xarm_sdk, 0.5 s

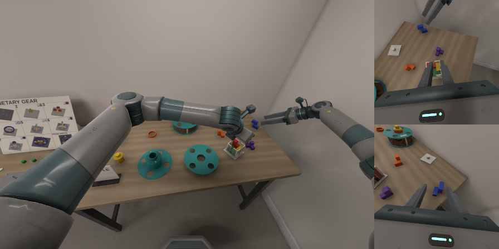R 767 -508 88, 49 59 -64, 76 -65 -1, 66. L 559 -274 146, 37 -52 -77, -81 -59 0, 24. Base. Head 0 41. Camera 140 -4 606, 75 0 -66, 0 -100 0
right.set_servo_cartesian([767.3, -507.9, 88.0, -178.8, -49.9, 48.7])
right.set_gripper_position(435)
left.set_servo_cartesian([558.8, -274.5, 146.4, 179.6, -39.6, -53.7])
left.set_gripper_position(156)
base.move(0.0, 0.0, 0.0)
head.move(0.1, 41.3)

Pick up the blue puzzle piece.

right.set_servo_cartesian([785.7, -511.3, 65.7, -180.0, -49.9, 44.9])
left.set_servo_cartesian([559.0, -274.3, 146.1, 179.6, -39.7, -53.7])
head.move(0.0, 41.3)
